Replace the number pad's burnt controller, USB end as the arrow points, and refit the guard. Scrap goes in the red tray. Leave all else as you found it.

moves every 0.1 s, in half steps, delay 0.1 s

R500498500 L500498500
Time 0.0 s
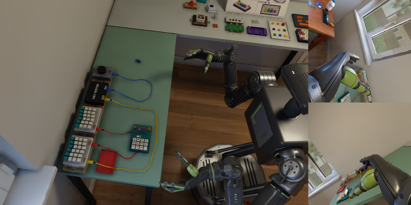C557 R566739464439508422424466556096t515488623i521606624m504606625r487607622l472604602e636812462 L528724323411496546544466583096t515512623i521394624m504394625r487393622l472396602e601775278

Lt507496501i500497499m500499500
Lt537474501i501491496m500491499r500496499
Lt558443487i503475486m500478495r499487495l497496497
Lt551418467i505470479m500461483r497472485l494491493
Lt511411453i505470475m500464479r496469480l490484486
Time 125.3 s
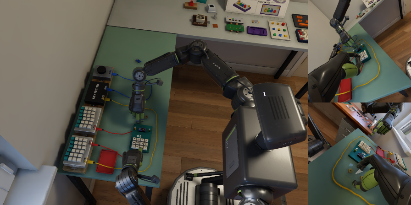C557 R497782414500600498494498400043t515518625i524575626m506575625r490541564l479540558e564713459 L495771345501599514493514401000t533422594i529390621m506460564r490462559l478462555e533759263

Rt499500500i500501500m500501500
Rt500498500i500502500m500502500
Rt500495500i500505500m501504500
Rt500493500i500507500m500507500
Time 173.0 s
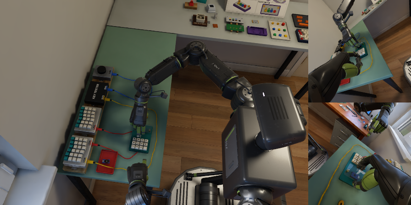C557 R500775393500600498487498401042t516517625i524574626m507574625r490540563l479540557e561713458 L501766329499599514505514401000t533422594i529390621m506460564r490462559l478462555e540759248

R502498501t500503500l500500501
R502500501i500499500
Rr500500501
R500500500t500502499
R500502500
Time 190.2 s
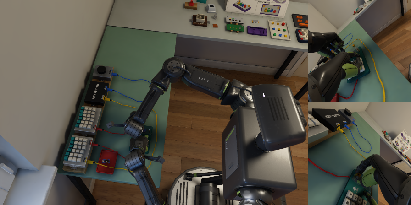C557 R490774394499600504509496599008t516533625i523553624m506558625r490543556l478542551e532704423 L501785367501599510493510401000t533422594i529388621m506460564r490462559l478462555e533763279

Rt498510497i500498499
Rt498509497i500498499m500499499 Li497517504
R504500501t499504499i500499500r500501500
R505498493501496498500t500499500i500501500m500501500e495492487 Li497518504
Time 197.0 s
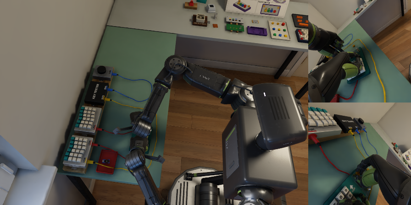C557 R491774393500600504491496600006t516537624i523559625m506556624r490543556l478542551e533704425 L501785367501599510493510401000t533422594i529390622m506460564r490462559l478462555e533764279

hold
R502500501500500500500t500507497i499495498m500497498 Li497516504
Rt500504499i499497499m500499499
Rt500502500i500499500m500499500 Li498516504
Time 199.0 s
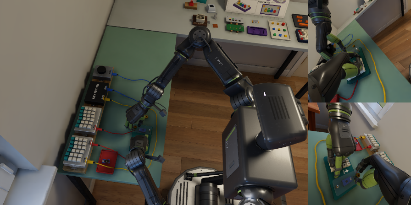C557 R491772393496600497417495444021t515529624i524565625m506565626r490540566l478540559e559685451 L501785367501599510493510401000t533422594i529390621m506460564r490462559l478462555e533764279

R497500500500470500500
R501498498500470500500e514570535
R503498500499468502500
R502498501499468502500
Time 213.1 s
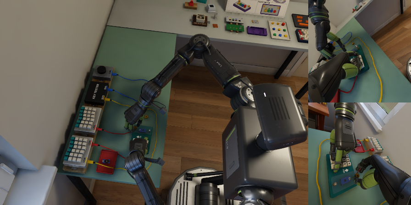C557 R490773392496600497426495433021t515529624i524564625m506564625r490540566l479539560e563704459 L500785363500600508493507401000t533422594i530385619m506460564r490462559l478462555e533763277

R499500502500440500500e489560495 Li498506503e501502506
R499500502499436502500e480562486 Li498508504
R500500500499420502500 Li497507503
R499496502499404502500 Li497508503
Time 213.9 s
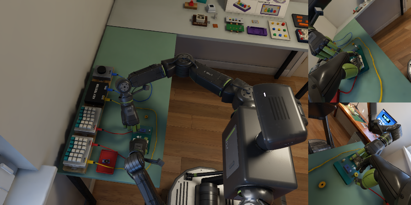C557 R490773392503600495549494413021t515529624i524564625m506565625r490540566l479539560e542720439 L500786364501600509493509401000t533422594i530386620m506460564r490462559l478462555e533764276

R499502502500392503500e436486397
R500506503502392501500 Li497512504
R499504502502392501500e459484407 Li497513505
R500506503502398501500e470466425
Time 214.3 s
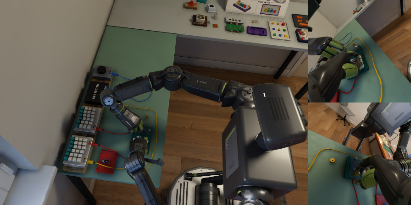C557 R490774392505600497594494466021t515529624i524564625m506565625r490540566l479539560e533719424 L500786364501600509493509401000t533422594i529387620m506460564r490462559l478462555e533764276

R499502504503434502500 Li497513505
R499498504504474501500 Li497515505
R501500506503494500500
hold
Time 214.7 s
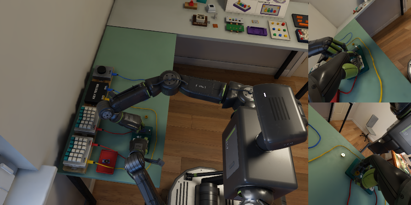C557 R490774392506600501600494505021t515529624i524565625m506565625r490540566l479539560e529714414 L501785364501600509493509401000t533422594i529387620m506460564r490462559l478462555e533763276

Li497516505
Li497517505
hold
Li496518505
R500500503
hold
Li497518505
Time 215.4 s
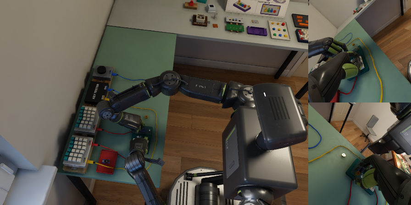C557 R490774392506600501600494505021t515529624i524565625m506565625r490540566l479539560e529714413 L501785364501600509493510401000t533422594i529388620m506460564r490462559l478462555e533764277

R500500500
Li497519505
hold
R504498501
Rt500505500i500495500m500496500 Li497520506
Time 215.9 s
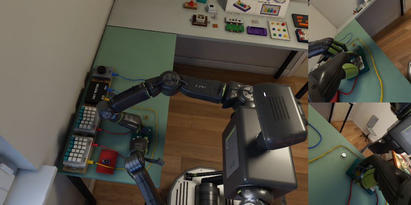C557 R490774392506600501600494505021t515529624i524565625m506565625r490540566l479539560e529714413 L501785364501600510493510401000t533422594i529389621m506460564r490462559l478462555e533764277

R503498502
Ri500495500m500495500
Rt501500500i500499500m501500500 Li497520505
Rt501505499i499496499m500497499r500500499l500500499
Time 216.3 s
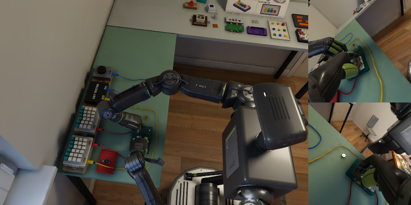C557 R490774393506600501600494505012t515533624i524560626m506560625r490540566l479539560e529714414 L501785364501600510493510401000t533422594i529389621m506460564r490462559l478462555e533763277

Rt501512497i499493498m500495498r500500497l500500497
Rt501516495i498491497m499492497l501500497 Li497520505
Rt501509497i499495498m500496498r500500497
R501498498500522500500t501510497i499494498m500496499r500500497l501501497
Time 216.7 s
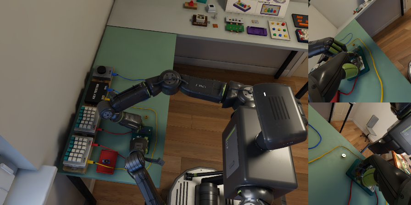C557 R490774393506600501600494505007t515536624i524558625m506558624r490540563l479539557e529714414 L501785364501600510493510401000t533422594i529390621m506460564r490462559l478462555e533763277

R501498498502568501500t501509497e512506535
R502500501502604501500r500500497 Li496521505
R502498501500616500500t501510497m500496498r500501497l500500498e543502595
R502498501500618500500
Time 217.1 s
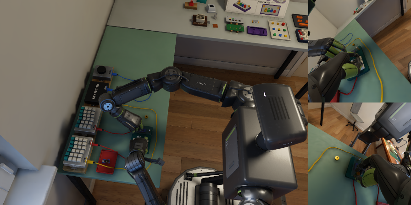C557 R490775393505600500592496461007t515536624i524558625m506558625r490540560l479540555e532716422 L501785364501600510493510401000t533422594i529390621m506460564r490462559l478462555e533764277

R503498500500618500500t501511496r500501497l500500498e569494610
R501498498500618500500
R502498497500618500500e583482594
R502496497500610500500t507512496i498494498r500501499l500501499 Li497520504
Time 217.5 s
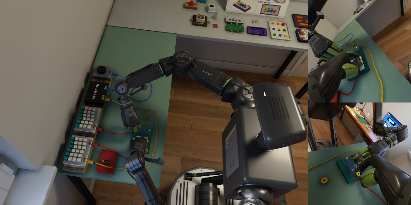C557 R491775393501600497529496404007t511535623i524558625m506557624r490541557l479540552e546714445 L501785365501600510493510401000t533422594i528390621m506460564r490462559l478462555e533764277

R504496498498592499500t511512497i498493498
R502498497500580500500t512511497i498492497r499501499e543462533
R503498495500572500500r499501499l500501499 Le499492504
R505498493500558500500t508507499i499494498m500501501e514446505
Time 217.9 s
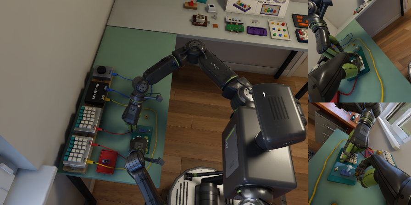C557 R490775393498600496458496409005t511537623i524558626m506555623r490542556l478541551e559708457 L501785365501600510493510401000t533422594i529391621m506460564r490462559l478462555e533763277

R506500492500548500500t507507498m500502501e502444494 Li496520504
R505500493503544500500t507506498r500501500e497456490
R506500492501544498500t506505499i499496499m500502501r500500501l500500501e503490500 Li497520505
R506502492502546497500t506504499r500500502l501499502e502520504 Li497519505
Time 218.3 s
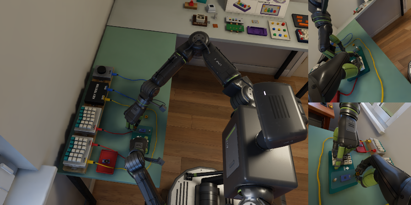C557 R490774393496600497426495433007t512536624i524558625m506556624r490543556l478542551e561698457 L501785365501600510493510401000t533422594i529391621m506460564r490462559l478462555e533763276

R504502491504556498500t508509498i499494498m500499500e500548507
R502502494506566499500t504510497m500496498l501500500e492556501
R500502497504574501500t502511497m500493498r500500499l500501499
R498504499506590499500t499507498m500492497
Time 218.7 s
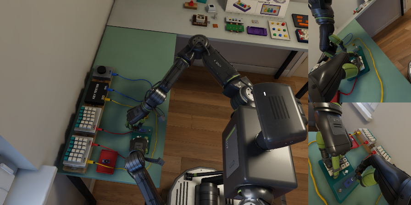C557 R491774392496600498405495470005t518538623i523554624m506561626r490543558l478541552e562706458 L501785365501600510493510401000t533422594i529390621m506460564r490462559l478462555e533763276

R497504500506608499500m500491497e427512443
R496504499506616499500t499505498i500499499m500493497r500501499
R496504502506618499500t498504499i500499500
R498504503507620497500t498501500i500503501m499494498e423520405
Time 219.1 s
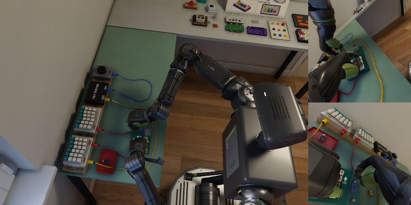C557 R490774392495600501410495543005t518538624i523554624m507562626r490543556l478542551e549710448 L501785364501600510493510401000t533422594i529390621m506460564r490462559l478462555e533763277

R500504503507620497500t498503499i500501501m499493497r500499501l501499501e429494400
R500504503505620496500t498505498m499494498e441460397 Li496521506e500496503
R500504503505614496500t499504499e453446400
R503502502505574496500t498503499e475464435
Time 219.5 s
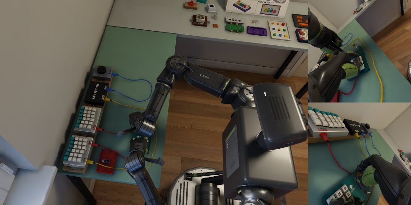C557 R490774392499600504487496599007t517537624i524556625m506560625r490542557l479541552e532704423 L501785364501600510493510401000t533422594i529390621m506460564r490462559l478462555e533763277

R503502502504530498500t498505498i499498499
Rt498504499i499499499l500501500 Li497520505
Rm500495498
Rm500495498
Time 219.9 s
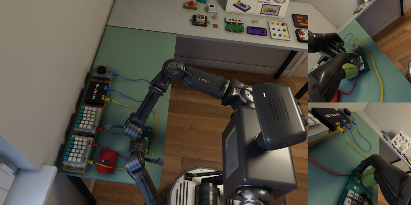C557 R490774392500600505510495599007t517536624i523556625m506560625r490542557l478541552e531703420 L501785364501600510493510401000t533422594i529390622m506460564r490462559l478462555e533764277

R506502499t499502499m500498499l500499500 Li497520505
R507502497501494498500t500499500i500501500m500501500
R507500497501454498500t500497500i500503500m500503500
R507496500501408498500t499494500i500504500m500505500e523468543
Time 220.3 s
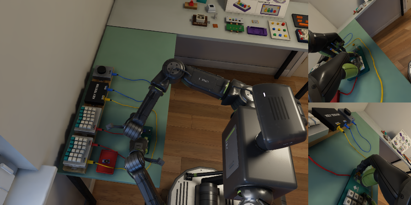C557 R490774392500600505508495600008t518537624i523557625m506561625r490542557l478541552e532703420 L501785364501600510493510401000t533422594i529390622m506460564r490462559l478462555e533764277

R507494500500386500500 Li496520504
R506492502498382499500t499497500m500502500e549466577
R503494502500380500500e560474585
R503496500499380502500
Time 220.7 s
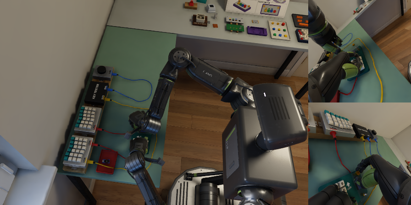C557 R491773392497600504438495578018t517531624i524563625m506565625r490542557l478541552e539696433 L501785364501600510493510401000t533422594i528390621m506460564r490462559l478462555e533764277

R503496500497380500500e577492585
R502496501499384502500
R500496500498400503500i499497499e560492550
R499498502498422503500i500499500
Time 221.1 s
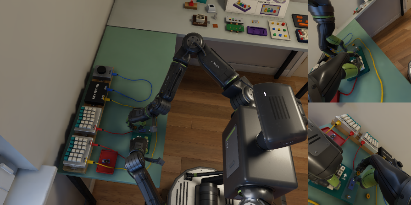C557 R492773392496600500400496493018t517531624i523562625m506566626r490542557l478541552e557693453 L501785365501600510493510401000t533422594i528391621m506460564r490462559l478462555e533763277

R497498500498434503500e516470502 Li497520505
R497498500499440502500
R496496502499454502500e491452474
R493496503498466503500e497482490 Li497520505
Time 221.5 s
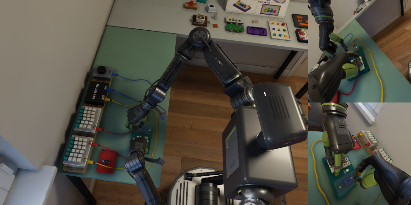C557 R492773393496600498415496447018t517531624i524561625m506565625r490542557l478541552e559685451 L501785365501600510493510401000t533422594i529390621m506460564r490462559l478462555e533763277

R494498501500470503500i500503500r500500502l501500502 Li497520505
R497500500502470501500t499499500l501500503
R500498500500470500500t498498500i500503500r500498506l500499503
R500498500500470500500r500499505l501498503e513570529
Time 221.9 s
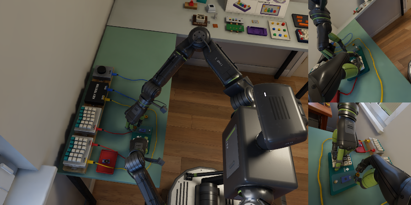C557 R491773393496600498428496431018t517531624i524563625m506565625r490542559l478540554e559689453 L501785364501600510493510401000t533422594i529390621m506460564r490462559l478462555e533763277

R500498500500468500500r500500504l501498503
R499500502500460500500r500500502l501499503
R499500502499442502500r500500502
R498500499499428502500e473538483
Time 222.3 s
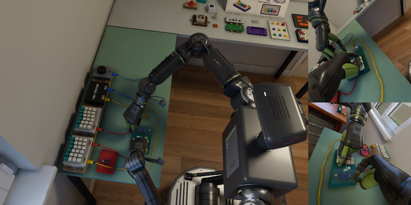C557 R491773393498600497447496415021t515529624i524564625m506565625r490541564l479538557e561702457 L501785365501600510493510401000t533422594i529390621m506460564r490462559l478462555e533763277

R498500499499416502500l500501501
R496500499500400500500r500499501 Li497520505
R496500499500388500500e416520418
R497500498500382500500l500500501
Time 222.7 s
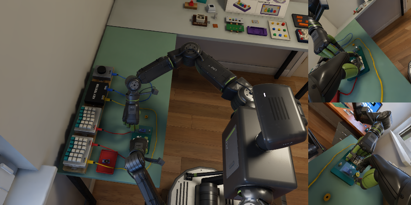C557 R491773393500600495507495400021t515529624i524564625m506565625r490541566l479539559e551711450 L501785365501600510493510401000t533422594i529390621m506460564r490462559l478462555e533764277

R498500496500380500500
R500506497500380500500e433508383
R498506499502382501500
R500506500503382502500
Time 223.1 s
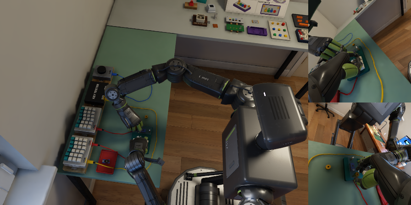C557 R491773393504600496582494442021t515529624i524564625m506565625r490540566l479539560e534714428 L501785364501600510493510401000t533422594i529390621m506460564r490462559l478462555e534763277

R503506500502402501500t500503501i500496500m500495500
R499500502503448500500
Rt500504500i500496500m500495500
Rt500502500i500499500m500499500
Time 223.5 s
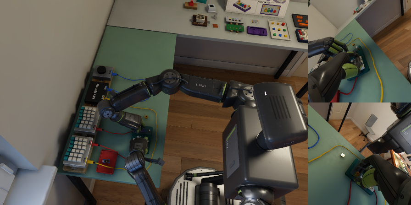C557 R491774392506600500600494504016t515531625i524562625m506561625r490540566l479539560e529714414 L501785364501600510493510401000t533422594i529390621m506460564r490462559l478462555e534763277

Rt500507498i500497499m500497499r500501499l500500499
Rt501512496i499494498m500494497r500500497l501500497
Rt501516494i499492497m500492496 Li497521505
Rr500500497l501501497
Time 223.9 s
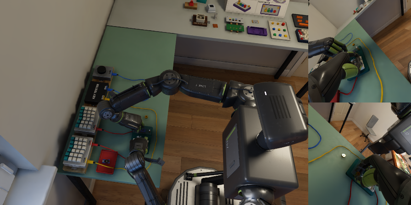C557 R490774393506600501600494505009t515535624i524560625m506559625r490540564l479539558e529714414 L501785364501600510493510401000t533422594i529390621m506460564r490462559l478462555e534763276

R502498501502522501500m499493497r500500497l501500497e503494510
R503498502502568501500t502513496r500500497l501500498
R502498504500604500500t502508498i499496499m499496499r500500497l500500498 Li496522505
R504498505500616500500t502510497i498495499m500497499r500500497l500500498e543500597
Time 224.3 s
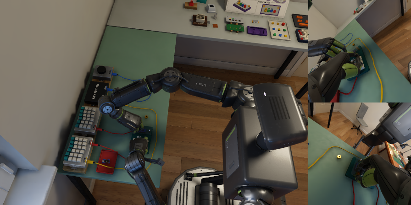C557 R490775393505600500596495472007t514536623i524558624m506557624r490540561l479539555e530714417 L501785364501600510493510401000t533422594i529390621m506460564r490462559l478462555e534763277

R505498503500618500500t503512496m500496498l500500498
R504498501500620500500t503514495i499494498m500494497r500501498l500501498e569490613
R506498499500620500500
R506498499500620500500r500501498e585482595
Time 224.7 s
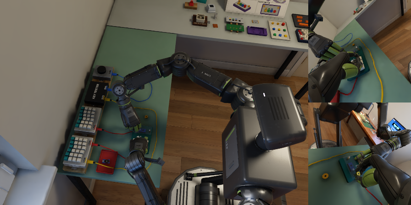C557 R491775393502600497540497408007t512536623i524558625m506557624r491540558l479540552e541713439 L501785365501599510493510401000t533422594i529390621m506460564r490462559l478462555e533764277

R504496498497612500500t509514495r499501499l500501499
R507496497497594500500t513513496i498494498m500495498r499501499e562470551
R508498496500582500500i498491497m500495498r499501499l500501499
R507498493500570500500
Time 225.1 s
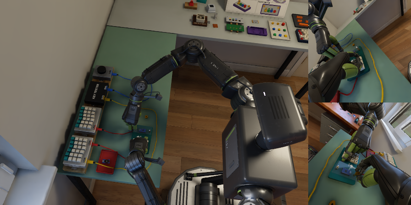C557 R491775394498600496465496407004t511539622i524559625m506555624r490541557l478541551e557708455 L501785365501600510493510401000t533422594i529391621m506460564r490462559l478462555e533763277

R507498493498554499500e512448501
R507498493498542499500i497489496m500497499r500502499e501444491
R507498490500536500500e494444484
R509498491500536500500t510512496m500498499e494454484 Li496520505
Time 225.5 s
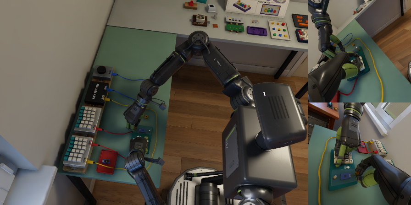C557 R491775394496600497429495430005t512538623i524559625m506555624r490543556l478542551e560694456 L501785365501600510493510401000t533422594i529391621m506460564r490462559l478462555e533763277

R510498490501534498500e497476490
R510500490501536498500e502512504
R509502487501548498500e504548515
R509502487501562498500e502572518
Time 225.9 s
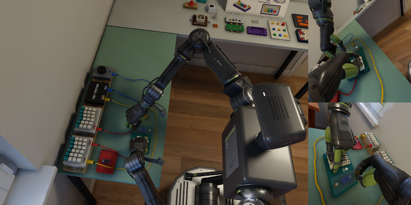C557 R491775394496600498413495451006t513538623i523560625m506556624r490543556l478542551e561693455 L501785365501599510493510401000t533422594i529391622m506460564r490462559l478462555e533764276

R508500489501570498500e488564503 Li497519505
R505502489501584498500e462536478
R504502488503602500500e432518447
R501502488503614500500e416512425 Li497518504
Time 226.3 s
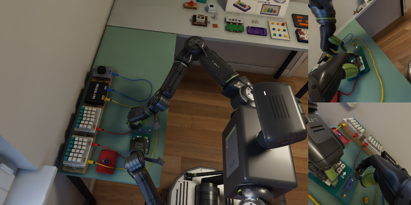C557 R491774393495600500400495508006t515538623i524561626m506556624r490543556l478542551e558704455 L501785365501600510493510401000t533422594i529391622m506460564r490462559l478462555e533763276

R498502489504618498500t508512496i498486495m500496499e411512407
R496502492506618499500e419510400
R495502494506618499500e432518402
R496504495504618498500i498489496m500499499e444504406
